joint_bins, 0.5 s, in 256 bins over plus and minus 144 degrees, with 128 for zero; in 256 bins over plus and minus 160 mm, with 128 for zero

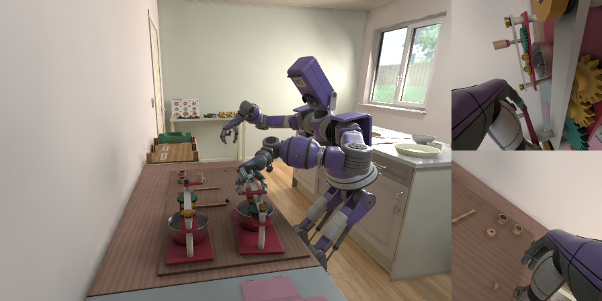R joints 100 56 -51 116 61 -92 49, 531 -222 193, 0 1 -100, 100 0 0, 38, tips 15 20 124, 24 73 125, 6 73 126, -10 40 66. L joints 108 65 -81 105 17 -85 12, 589 461 194, 8 90 -43, -100 10 1, 44, tips 15 -6 124, 15 -85 125, 6 -45 63, -10 -44 55. Torso joints 405. Base. Camera 800 1172 542, -17 -95 -28, -99 17 0

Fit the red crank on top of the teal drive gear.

128 128 128 128 128 128 128 101 128 128 128 128 128 128 128 128 128 128 128 128 127 128 128 128 128 128 129 115 127 140 129 127 117 128 128 128 128 128 128 128 128 128 128 128
